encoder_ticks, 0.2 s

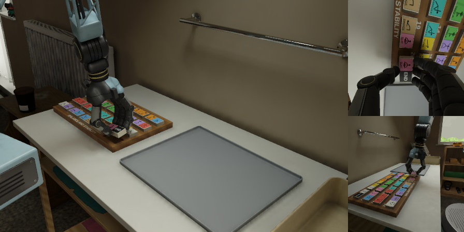R joints -3 36 12 125 -54 18 74, 607 96 832, 16 -10 -98, 97 -17 18, 31, tips 0 -28 176, 30 26 178, 0 26 178, -30 27 178. Torso joints 504. Camera -145 -607 1365, 76 47 -44, 53 -85 1
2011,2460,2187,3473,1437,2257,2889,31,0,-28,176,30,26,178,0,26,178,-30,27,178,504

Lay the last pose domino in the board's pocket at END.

1987,2463,2170,3470,1450,2262,2933,16,0,-15,172,30,19,176,0,19,176,-30,20,176,504
